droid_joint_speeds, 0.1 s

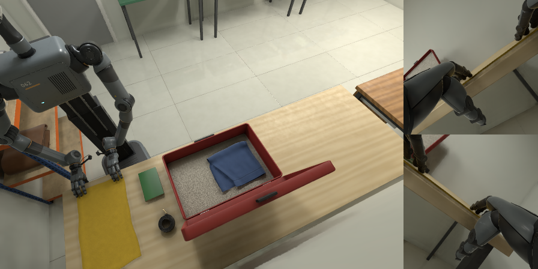R joints -9 31 -63 60 -97 -69 153, 341 -207 -25, 67 -11 -74, 73 -12 68, 96, tips 17 -13 122, 29 107 123, 6 108 124, -18 107 121. L joints 24 11 -118 51 -54 -82 147, 369 -13 -20, 66 -10 -74, -73 12 -67, 96, tips 17 13 122, 28 -100 125, 6 -107 125, -18 -107 121. Torso joints 849. Base. Camera 1069 229 1172, -46 26 -85, 54 84 -4

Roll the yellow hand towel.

[-0.06, 0.03, -0.01, 0.07, -0.01, -0.04, -0.02, 0.00, 0.000, 0.000, 0.000, 0.000, 0.000, 0.000, 0.000, 0.000, 0.000, 0.000, 0.000, 0.000, -0.02, 0.04, -0.01, 0.06, -0.02, -0.04, -0.01, 0.11, 0.000, 0.000, 0.000, 0.000, 0.000, 0.000, 0.000, 0.000, 0.000, 0.000, 0.000, 0.000, 0.000, 0.000, 0.000, 0.00]
